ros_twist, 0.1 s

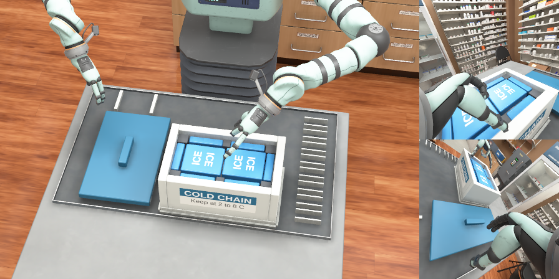R 477 -322 182, -1 0 -100, 77 63 0, 66, tips 13 -1 104, 18 75 105, 4 79 105. L 582 75 188, -5 -59 -81, -98 19 -7, 63, tips 10 4 105, 16 -29 61, 3 -114 98. Base. Camera 1768 199 1579, -64 -10 -76, -15 99 0

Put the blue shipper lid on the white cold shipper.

right_twist: {linear: {x: 0.068, y: 0.071, z: -0.050}, angular: {x: 0.01, y: 0.02, z: 0.68}}
right_gripper: {position: 0.054}
right_thumb: {thumb_x: 0.000, thumb_y: 0.061, thumb_z: -0.002}
right_index: {index_x: 0.005, index_y: -0.051, index_z: 0.000}
right_middle: {middle_x: 0.000, middle_y: -0.033, middle_z: -0.001}
left_twist: {linear: {x: -0.093, y: 0.211, z: 0.034}, angular: {x: 0.42, y: -0.10, z: -0.15}}
left_gripper: {position: 0.063}
left_thumb: {thumb_x: 0.000, thumb_y: 0.000, thumb_z: 0.000}
left_index: {index_x: 0.000, index_y: 0.000, index_z: 0.000}
left_middle: {middle_x: 0.000, middle_y: 0.000, middle_z: 0.000}
cmd_vel: {linear: {x: 0.000, y: 0.000}, angular: {z: 0.00}}
